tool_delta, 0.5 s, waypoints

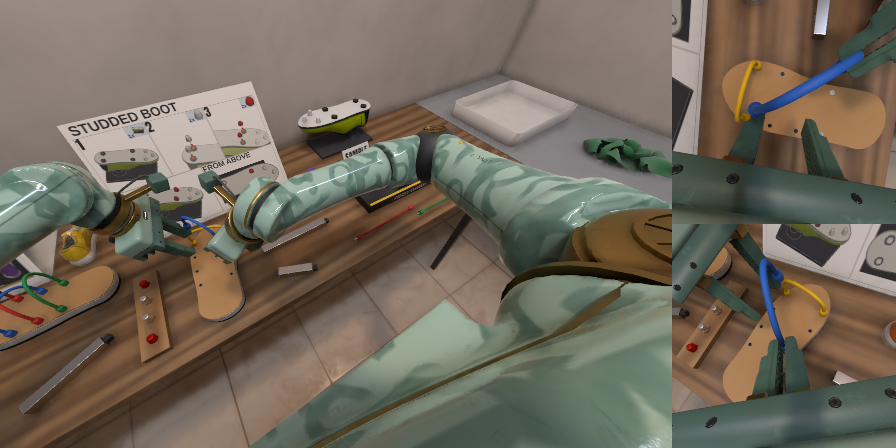R -230 395 267, -66 72 24, 34 0 94, 5. L -317 416 276, 26 93 25, 44 11 -89, 40. Base. Camera 1327, 0 79 61, 100 0 0

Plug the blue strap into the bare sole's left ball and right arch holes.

R488500513499501500495 L505503507502500501500 B500500500
